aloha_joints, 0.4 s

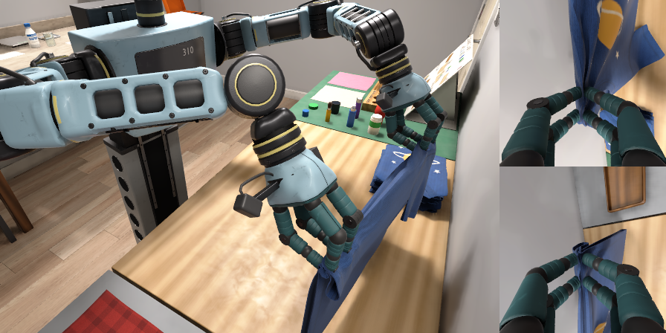R joints 107 41 -97 90 -107 71 55, 643 -190 272, 60 -2 -80, -80 3 -60, 1, tips 18 -11 130, 19 7 128, -19 7 129, -19 -9 129. L joints 107 37 -97 87 -105 69 -129, 652 162 272, 60 -2 -80, -80 3 -60, 0, tips 18 9 129, 19 -7 128, -19 -9 129, -19 8 128. Torso joints 690. Base. Camera 728 -447 584, -52 62 -58, 76 65 0
[1.860, 0.648, -1.693, 1.514, -1.837, 1.204, -2.246, 0.00, 0.018, 0.009, 0.129, 0.019, -0.007, 0.128, -0.019, -0.009, 0.129, -0.019, 0.008, 0.128, 1.872, 0.716, -1.699, 1.575, -1.862, 1.242, 0.959, 0.01, 0.018, -0.011, 0.130, 0.019, 0.007, 0.128, -0.019, 0.007, 0.129, -0.019, -0.009, 0.129, 0.690, 0.000, 0.000, 0.000]

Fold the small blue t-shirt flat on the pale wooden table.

[1.908, 0.622, -1.709, 1.462, -1.934, 1.098, -2.220, 0.00, 0.018, -0.014, 0.115, 0.019, 0.026, 0.104, -0.019, 0.026, 0.104, -0.019, -0.025, 0.104, 1.898, 0.693, -1.685, 1.527, -1.985, 1.159, 0.976, 0.00, 0.019, 0.014, 0.115, 0.019, -0.025, 0.104, -0.019, -0.026, 0.104, -0.019, 0.027, 0.103, 0.690, 0.000, 0.000, 0.000]
